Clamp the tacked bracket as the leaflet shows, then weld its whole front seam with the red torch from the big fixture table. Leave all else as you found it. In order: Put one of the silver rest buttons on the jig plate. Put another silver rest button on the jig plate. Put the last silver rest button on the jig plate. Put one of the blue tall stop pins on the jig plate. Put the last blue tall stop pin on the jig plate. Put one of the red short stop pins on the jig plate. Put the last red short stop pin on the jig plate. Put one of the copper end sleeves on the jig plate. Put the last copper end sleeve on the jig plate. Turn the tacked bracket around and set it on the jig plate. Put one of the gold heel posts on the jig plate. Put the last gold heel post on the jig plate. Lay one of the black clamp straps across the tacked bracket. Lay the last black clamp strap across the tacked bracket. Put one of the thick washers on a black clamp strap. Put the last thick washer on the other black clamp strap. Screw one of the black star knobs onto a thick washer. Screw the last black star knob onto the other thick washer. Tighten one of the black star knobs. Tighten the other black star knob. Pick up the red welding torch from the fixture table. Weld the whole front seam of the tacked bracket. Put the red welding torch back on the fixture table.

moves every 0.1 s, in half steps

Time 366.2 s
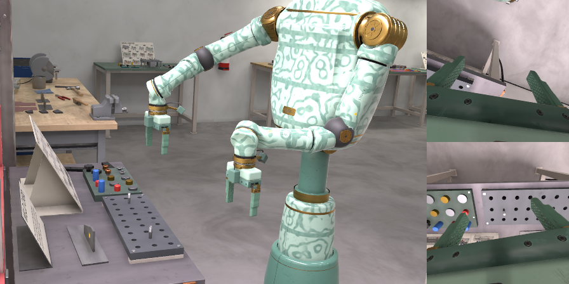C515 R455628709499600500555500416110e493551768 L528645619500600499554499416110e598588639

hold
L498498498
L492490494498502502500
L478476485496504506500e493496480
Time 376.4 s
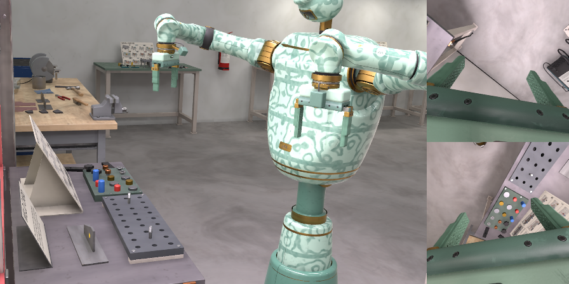C515 R459577729500600500454500411110e494534791 L568577561500600500580500440110e638534568

R500538500e498544500 L502538500e500542498
R500538500e498542500 L500538502e500542498
R500542500e498546500 L500542502e498546498
R500546500e496550500 L500546500e498550498
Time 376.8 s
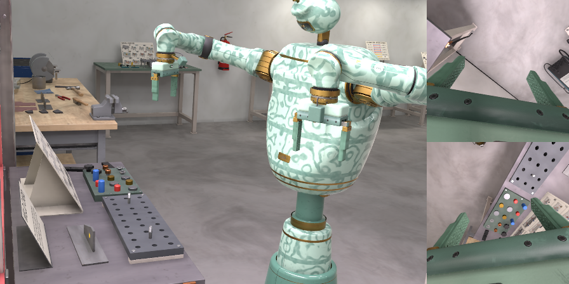C515 R459586729500600500454500411110e494543791 L568586561500600500580500440110e638544567

R500544500e496550500 L500544500e500548498
R500544500e496548500 L500544500e498548496
R502540502e498542500 L500538500e498542496
R502532502e498536500 L500532500e498536498
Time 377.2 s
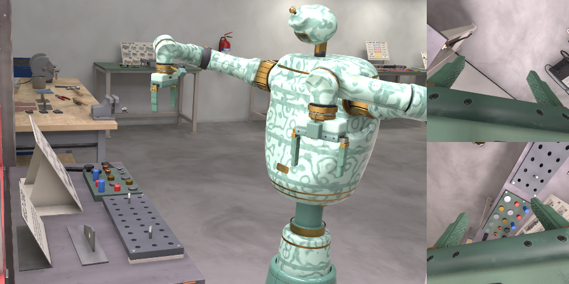C515 R459595729500600500454500411110e493554792 L568595561500600500580500440110e638554567

R502538500e496542500 L502538502e500542498
R500538500e496542498 L502538502e500544498
R500540500e496546500 L500540500e498546496
R500542500e496548500 L500542500e498546496
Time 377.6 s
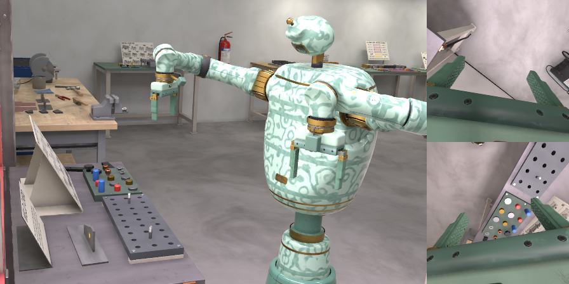C515 R459604729500600500454500411110e493563792 L568604561500600500580500440110e638563566

R500542500e496546500 L500542500e498544496
R500538500e496542500 L500538500e498542496
R500536502e496540500 L502536500e498540496
R502532502e496536500 L502532500e498538498
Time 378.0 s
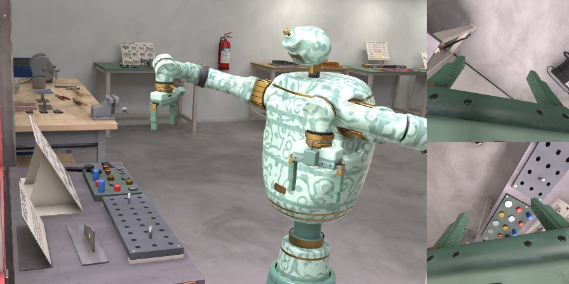C515 R459612729500600500454500411110e492572792 L568612561500600500580500440110e638572566

R502532500e496536500 L500532500502500500500e498536496
R500530500e496536498 L500530500e498534496
R500530500e496534498 L500530500e498534496
R500530500500500498500e496534498 L500530502e498534496
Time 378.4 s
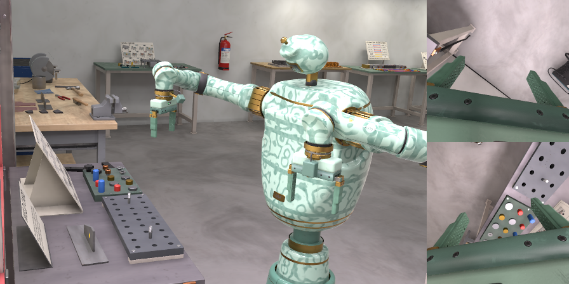C515 R459619729500600500454500411110e491580792 L568619561500600501580500440110e638580565

R502530500e496536498 L502530502e498534496
R502532502e496538500 L502532500e500536496
R500534502e496540500 L500534500e498540496
R500536500e496542500 L500538500e498542496
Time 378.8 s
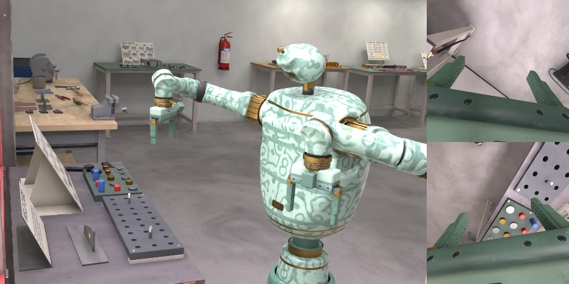C515 R459626729501600500454500411110e490588792 L568626561500600501580500440110e638587564

R500538500e496544500 L500538500e498544496
R502538500e496546500 L502536500e498546496
R502534500e494548500 L502534502e498548496
R500528502e494546498 L502528502e496546494
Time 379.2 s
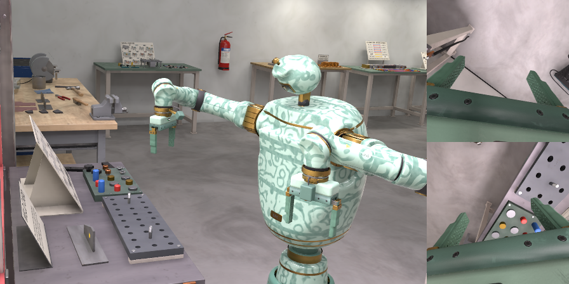C515 R459634729501600500454500411110e489597792 L568634561500600500580500440110e637597563

R500522502e496536500 L500522500e498534498
R502514500e498522500 L500516500e498520500
R502508500500500502500e500512500 L502508502e500510502
R502504502 Le500508502
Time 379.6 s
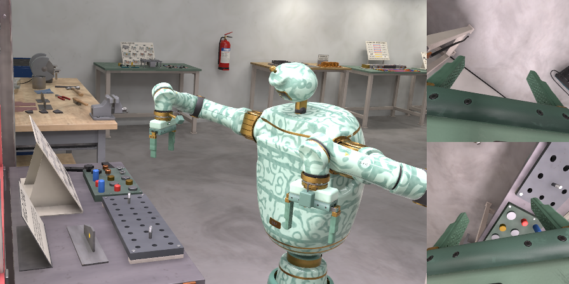C515 R459637729500600500454500411110e489603792 L568637561500600500580500440110e637602563

hold
hold
L500500500498500500500
hold
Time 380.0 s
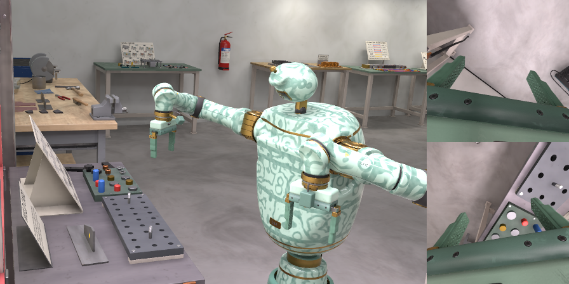C515 R459637729500600500454500411110e489603792 L568637561500600500580500440110e637603563

hold
B503500498
B507500496
B511500494
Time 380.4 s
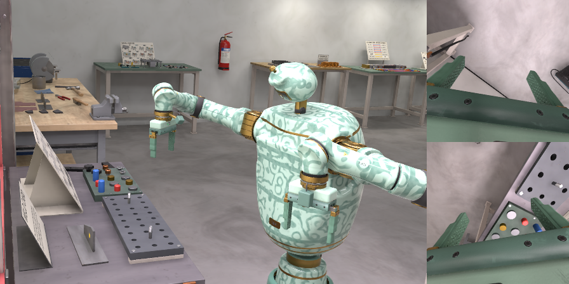C515 R459637729500600500454500411110e488603792 L566637561500600500579500439110e635603562

B514499491
B517499489
B521499488
B523499486
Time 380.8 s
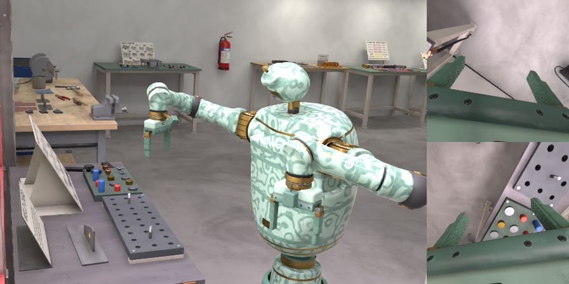C515 R453637730500600500451500413110e485603792 L556637558500600500578500437110e625603557

B525499485
B527499483
B529499483
B530499482
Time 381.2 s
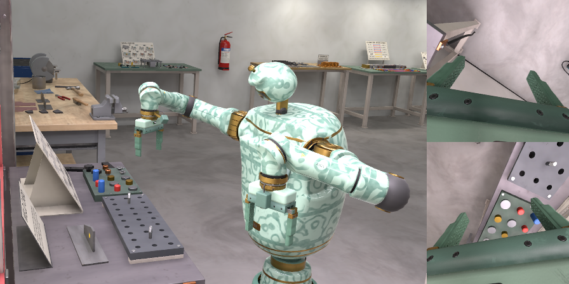C515 R445637731500600500447500415110e480603791 L539637554500600500574500433110e608603550

B530498482
B529498482
B528499483
B527499484
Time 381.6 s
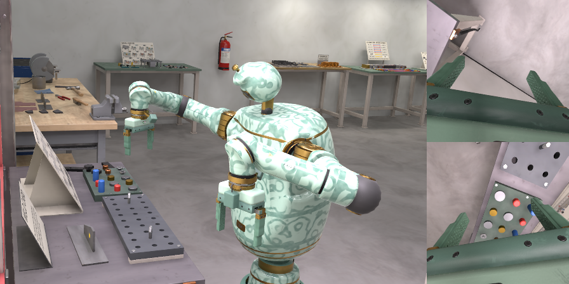C515 R436638733500600500442500418110e474603791 L521637551500600500571500429110e589603543

B526499484
B524499486
B521499488
B518499489
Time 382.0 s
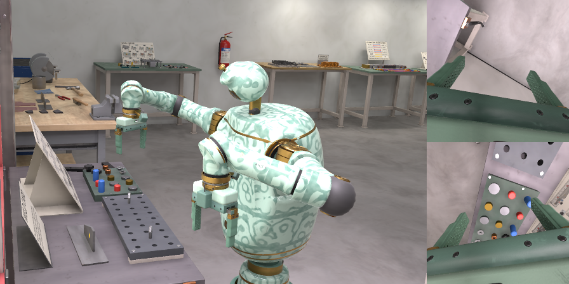C515 R428637734500600500439500421110e469603791 L505637549500600500568500426110e574603539

R502498500 B515500491
B512500493
B508500495
hold
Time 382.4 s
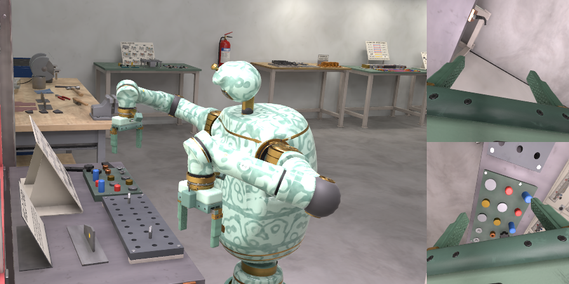C515 R425637735500600500437500422110e467603791 L498637549500600500566500425110e566603537

hold
hold
hold
hold
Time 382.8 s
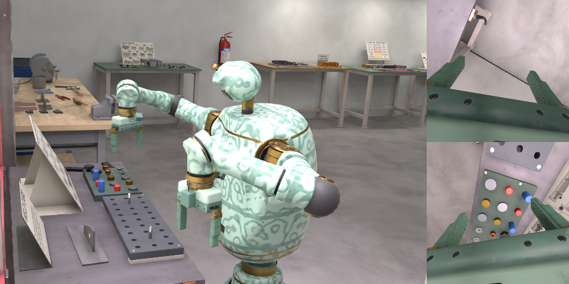C515 R425637735500600500437500422110e467603791 L498637549500600500566500425110e565603536

hold
hold
R506520502500496500460
R510546502500490500460
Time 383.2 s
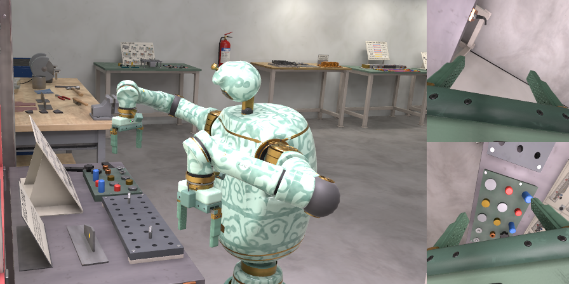C515 R425639735500600500438500421102e467604791 L498637549500600500566500425110e566603536

R514574504500484500460
R518594504500478500479
R520602505500476500500
R520600505498476500500
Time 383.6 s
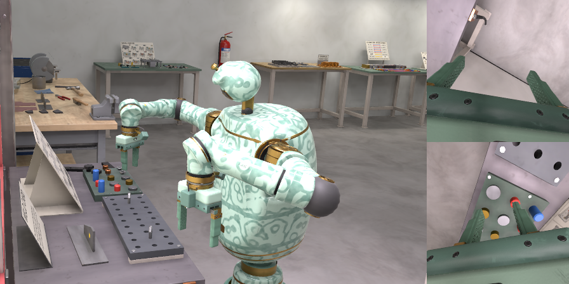C515 R429658736500600501450501413051e471607794 L498637549500600500566500425110e566603536

R518582504498482500500
R514558504500488500500
R508530502500492500500
hold
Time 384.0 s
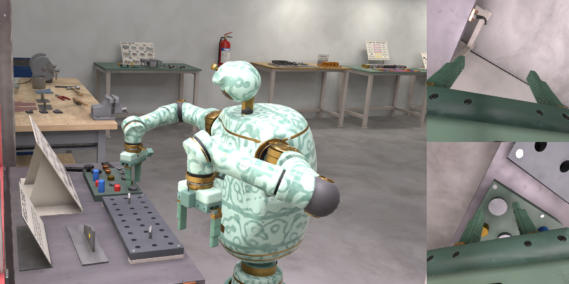C515 R431671736500600500460501408051e473609795 L498637549500600500566500425110e566603536

hold
hold
hold
R500510502498502502500
R498520502498502504500
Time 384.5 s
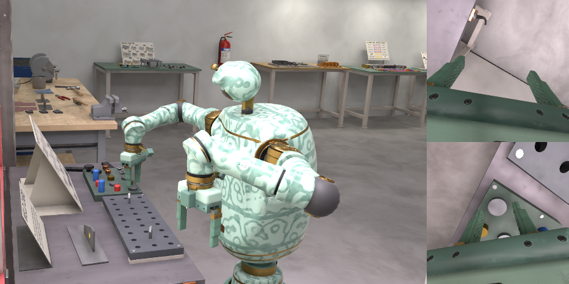C515 R431672736500600500459500409051e473609795 L498637549500600500566500425110e566603536

R500524502
R500522500
R500512500
R500504500500500500460
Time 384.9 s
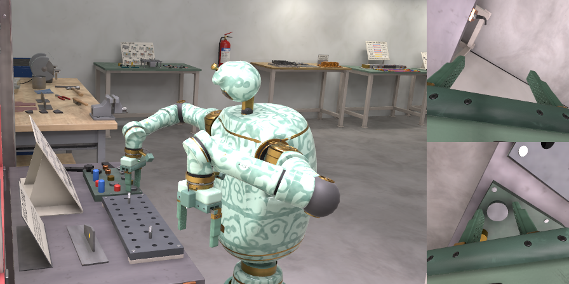C515 R431676736499600499459499409051e473610795 L498637549500600500566500425110e566603536

R502500502500500500460
R502500500500500500460
R500500500500500500490
R500496500500500500490
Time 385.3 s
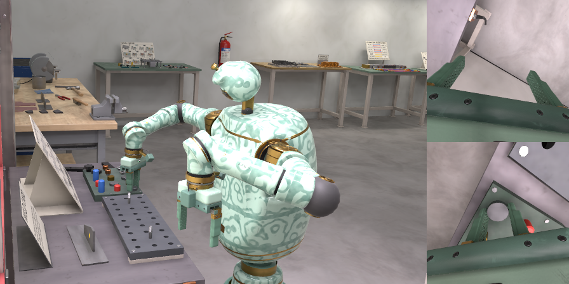C515 R431676737499600499459499409035e473610795 L498637549500600500566500425110e566603536

R500478500500500500490
R502456494
R509444470
R516442438
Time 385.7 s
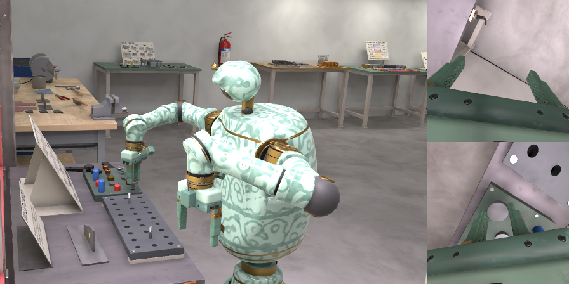C515 R432667732499600499459499409035e473609795 L498637549500600500566500425110e566603536

R522458411
R527474395e423496444
R529480387
R529480385
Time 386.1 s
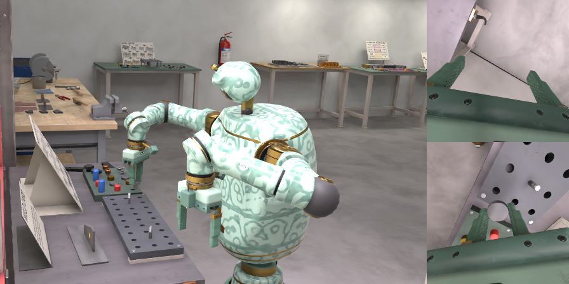C515 R438661710499600500459499409035e457608783 L498637549500600500566500425110e565603536

R531486385
R531494387
R531502385
R531506385
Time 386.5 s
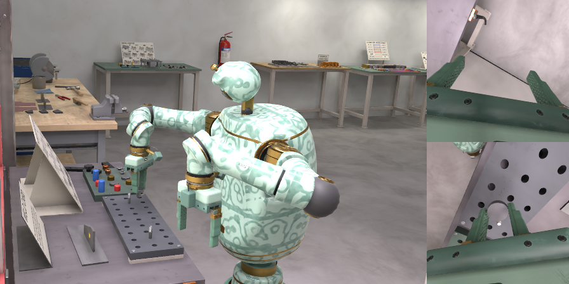C515 R444661686499600500459500409035e441609761 L498637549500600500566500425110e565603536

R531508383
R529510383498500502500
R529510383
R531510385
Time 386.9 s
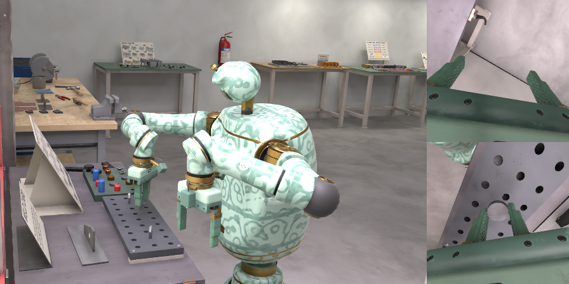C515 R450663661499600500459499409035e433611734 L498637549500600500566500425110e565603536

R531510385
R529512387e511516386
R524514407e516518410
R516516432e516516436
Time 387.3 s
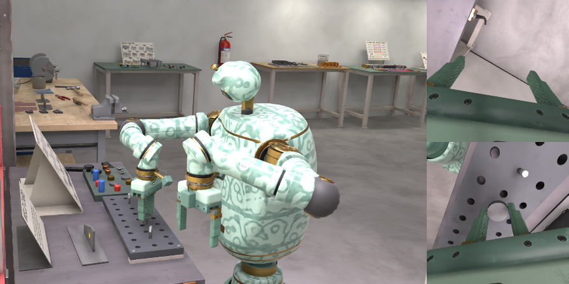C515 R456665639499600500459499409035e434613710 L498637548500600500566500425110e565603536

R507510466
R502504490
hold
hold
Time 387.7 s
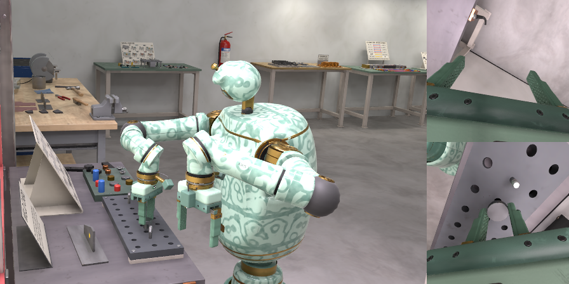C515 R456667637499600499459499409035e436614706 L498637549500600500566500425110e566603536

hold
hold
R502506500
R504512498
R504516500
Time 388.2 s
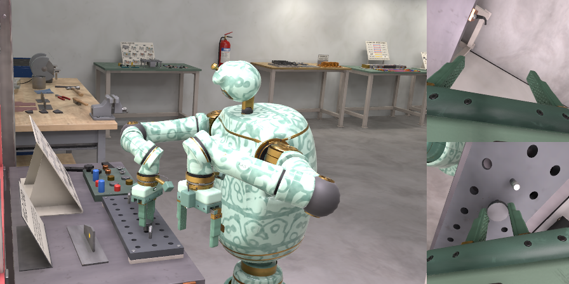C515 R457668636498600499459499409035e436615706 L498637549500600500566500425110e566603536

R502520500
R502526502
R502530500
R500518500
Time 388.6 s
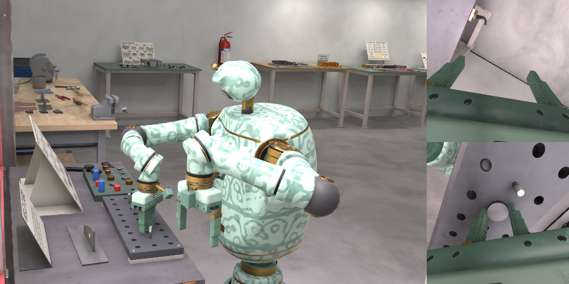C515 R457674636499600499459499409035e436619706 L498637549500600500566500425110e566603536

R500506500
hold
hold
R502500500500500500513
hold
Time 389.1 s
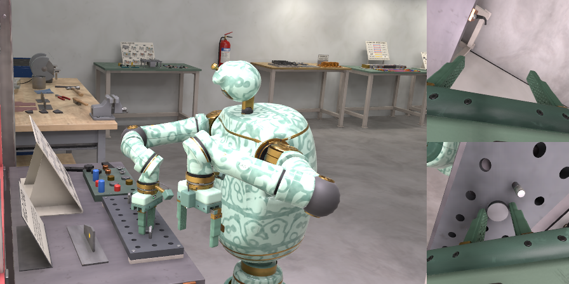C515 R457674636499600499459499409048e436619706 L498637549500600500566500425110e566603536

hold
hold
R500486504
R498462508
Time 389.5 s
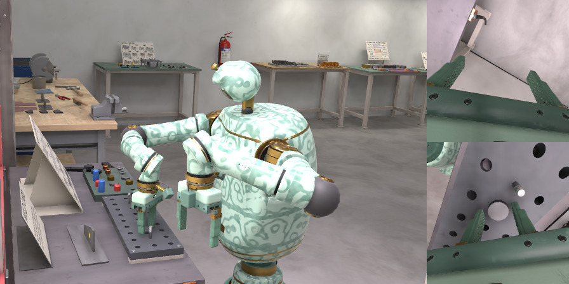C515 R457672637499600499459499409048e436619706 L498637549500600500566500425110e566603536

R487450530500500500503
R470460569
R459474599e483486602
R457482609e489490614
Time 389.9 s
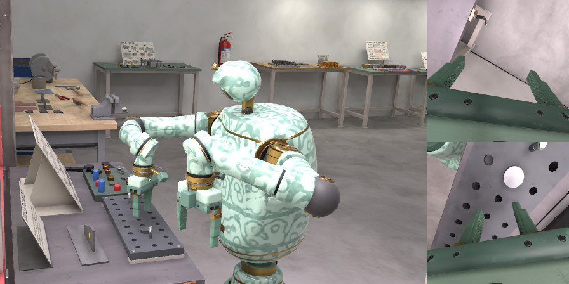C515 R450665652498600499459498409051e433613720 L498637549500600500566500425110e566603536

R457484609e499488616
R455484609
R455486609
R455486609
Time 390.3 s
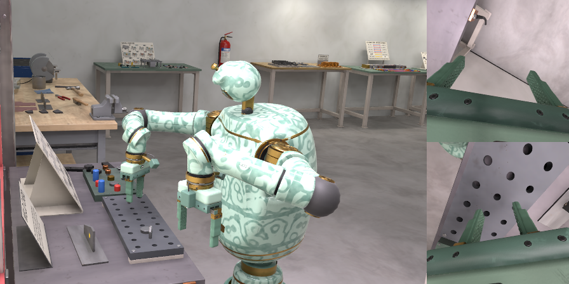C515 R441662675498600498459498409051e435610745 L498637549500600500566500425110e566603536

R455488611
R455496609
R455504609
R455510611
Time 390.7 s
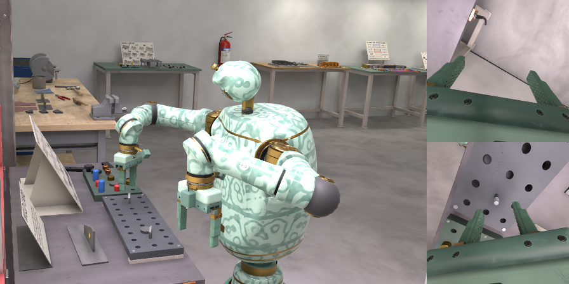C515 R431661698498600499459498409051e444608768 L498637549500600500566500425110e566603536

R455512609
R455512609
R455514611
R455514609
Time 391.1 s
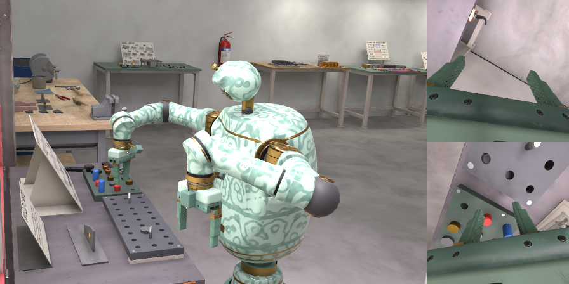C515 R422664722499600499459498409051e457608784 L498637549500600500566500425110e566603536

R455516609500500500500
R455520607
R460526595
R470530573
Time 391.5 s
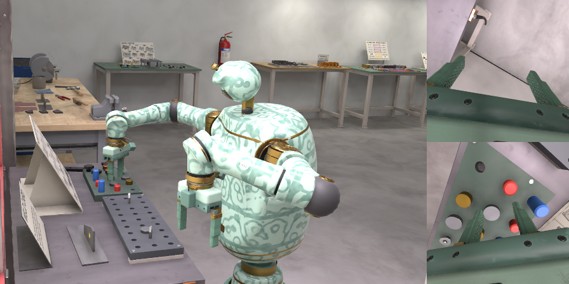C515 R413669742499600498459498409051e467608791 L498637549500600500566500425110e566603536

R481524547
R493512520
hold
hold
